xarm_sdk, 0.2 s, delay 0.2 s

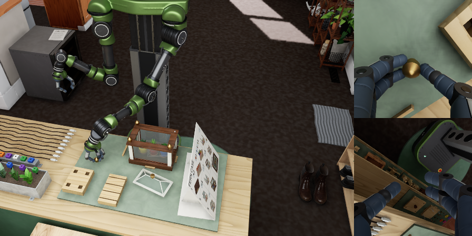R 213 -482 968, -8 25 -96, -73 65 23, 34, tips 0 -26 145, 12 25 147, -12 25 146. L 673 -99 881, 1 0 -100, 66 -75 1, 17, tips 0 17 145, 12 -17 147, -12 -17 147. Base. Camera 1686 591 2301, -71 -15 -69, -22 97 1
right.set_servo_cartesian([213.4, -482.1, 968.1, 166.7, 7.6, -133.4])
right.set_gripper_position(228)
right.move_thumb(0.0, -26.1, 145.1)
right.move_index(11.5, 24.8, 146.6)
right.move_middle(-11.5, 24.9, 146.4)
left.set_servo_cartesian([673.0, -98.6, 881.3, 179.7, -0.2, 41.1])
left.set_gripper_position(112)
left.move_thumb(0.0, 17.0, 145.0)
left.move_index(11.5, -16.6, 146.7)
left.move_middle(-11.5, -16.9, 146.8)
base.move(0.0, 0.0, 0.0)

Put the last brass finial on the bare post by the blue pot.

right.set_servo_cartesian([213.2, -482.0, 968.3, 166.7, 7.6, -133.4])
right.set_gripper_position(229)
right.move_thumb(0.0, -25.4, 145.0)
right.move_index(11.5, 24.7, 146.6)
right.move_middle(-11.5, 24.7, 146.3)
left.set_servo_cartesian([636.2, -39.2, 950.6, 178.7, -0.1, 46.9])
left.set_gripper_position(12)
left.move_thumb(0.0, 4.3, 139.9)
left.move_index(11.5, -6.3, 142.9)
left.move_middle(-11.5, -6.9, 143.5)
